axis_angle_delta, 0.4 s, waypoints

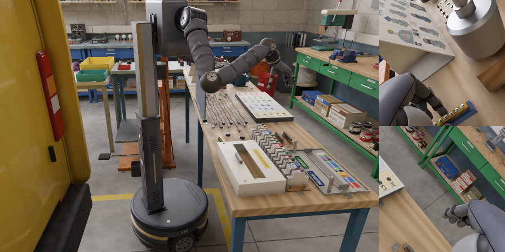R 428 -436 283, 0 0 -100, 100 0 0, 96, tips 15 -12 123, 21 106 124, 4 106 125, -13 107 122, -28 104 102. L 526 450 37, 0 0 -100, -28 -96 0, 2, tips 15 -35 124, 15 -61 125, 6 -44 74, -10 -40 65, -21 -39 59. Base. Camera -506 -1460 664, 37 83 -41, 91 -41 0

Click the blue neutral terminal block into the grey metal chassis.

right position: 0.0 0.0 0.0; thumb: 0.0 0.0 0.0
left position: 0.1 -0.4 8.5; rotation: -0.71 0.39 -0.58 0.1; gripper: 0.0; thumb: 0.1 -0.8 -0.2; index: 0.1 0.8 -0.2; middle: 0.0 0.0 -0.4; ring: 0.0 0.0 -0.4; little: 0.1 0.0 -0.4
base: 0.0 0.0 0.0
